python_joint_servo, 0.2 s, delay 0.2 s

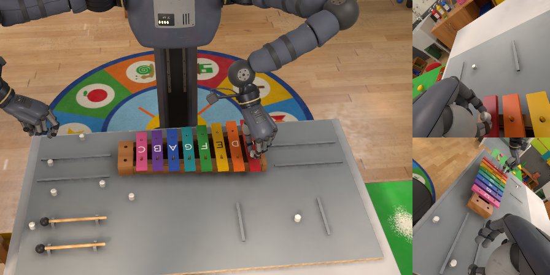R joints 76 76 -74 91 122 -81 -73, 465 -375 140, 0 0 -100, 6 100 0, 35, tips 15 22 124, 24 72 125, 6 72 125, -10 41 66, -22 39 60. L joints 104 43 -118 118 53 -79 110, 523 200 82, 0 0 -100, -90 -45 0, 3, tips 16 -33 124, 16 -59 126, 7 -43 67, -10 -42 60, -21 -41 54. Torso joints 633. Camera 1476 -10 1104, -70 6 -71, 7 100 1
right.servo_j([1.335, 1.322, -1.289, 1.591, 2.128, -1.421, -1.280])
right.gripper.move(0.035)
right.move_thumb(0.015, 0.022, 0.124)
right.move_index(0.024, 0.072, 0.125)
right.move_middle(0.006, 0.072, 0.125)
right.move_ring(-0.010, 0.041, 0.066)
right.move_little(-0.022, 0.039, 0.060)
left.servo_j([1.811, 0.751, -2.062, 2.066, 0.926, -1.373, 1.920])
left.gripper.move(0.003)
left.move_thumb(0.016, -0.033, 0.124)
left.move_index(0.016, -0.059, 0.126)
left.move_middle(0.007, -0.043, 0.067)
left.move_ring(-0.010, -0.042, 0.060)
left.move_little(-0.021, -0.041, 0.054)
torso.move(0.633)

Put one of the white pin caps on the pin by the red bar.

right.servo_j([1.335, 1.321, -1.289, 1.590, 2.128, -1.421, -1.281])
right.move_thumb(0.015, 0.021, 0.124)
right.move_index(0.024, 0.071, 0.125)
right.move_middle(0.006, 0.071, 0.126)
right.move_little(-0.021, 0.039, 0.060)
left.servo_j([1.796, 0.747, -2.066, 2.061, 0.909, -1.369, 1.929])
left.gripper.move(0.000)
left.move_thumb(0.016, -0.036, 0.123)
left.move_index(0.016, -0.056, 0.125)
left.move_middle(0.007, -0.044, 0.068)
left.move_ring(-0.010, -0.042, 0.059)
